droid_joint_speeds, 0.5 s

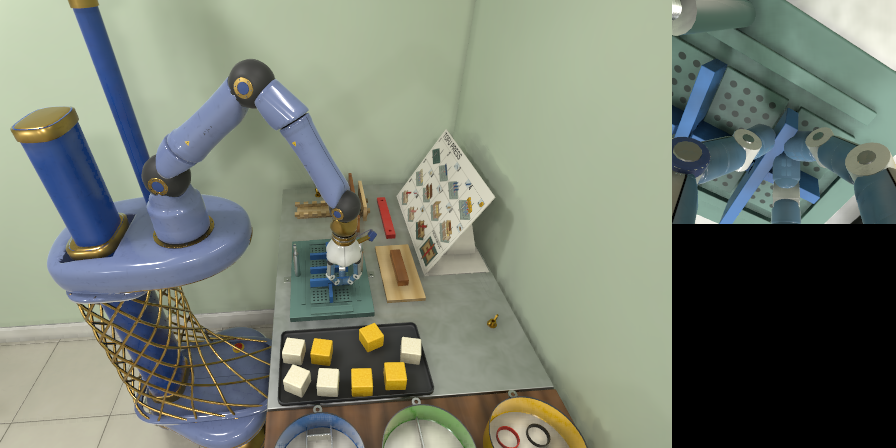R joints 9 42 -12 107 19 35 57, 481 -122 56, -2 7 -100, -2 -100 -7, 4, tips 0 -15 146, 6 5 145, -5 5 146. Torso joints 575. Base. Camera 420 -879 817, 5 80 -60, 100 -8 -2

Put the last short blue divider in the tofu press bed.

[0.01, 0.05, 0.02, -0.01, 0.02, -0.05, -0.02, 1.00, 0.000, 0.000, 0.000, 0.000, 0.000, 0.000, 0.000, 0.000, 0.000, 0.000, 0.000, 0.000, 0.000]
